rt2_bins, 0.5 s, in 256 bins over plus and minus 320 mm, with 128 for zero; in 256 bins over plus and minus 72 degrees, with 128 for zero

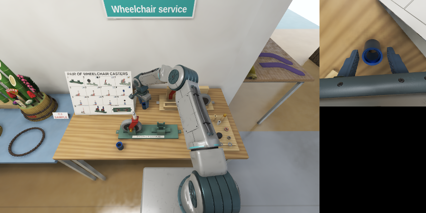R 642 264 32, 0 0 -100, 64 77 0, 53. Base. Head 0 51. Camera 0 150 799, 63 0 -78, 0 -100 0

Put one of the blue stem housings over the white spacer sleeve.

0 128 128 126 128 128 128 224 128 128 128 128 128
